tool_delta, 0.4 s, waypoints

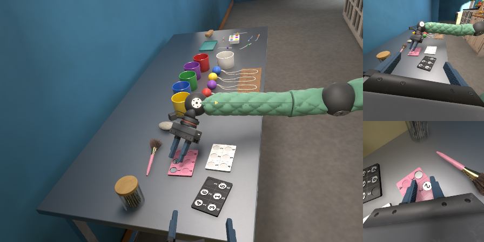R -141 670 708, -48 66 -58, -77 0 64, 33. L -50 525 341, 4 16 99, 95 30 -9, 110. Camera 705, -11 58 81, 98 18 0

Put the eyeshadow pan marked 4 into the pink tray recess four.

R557389531537493463500 L500500500500500500500
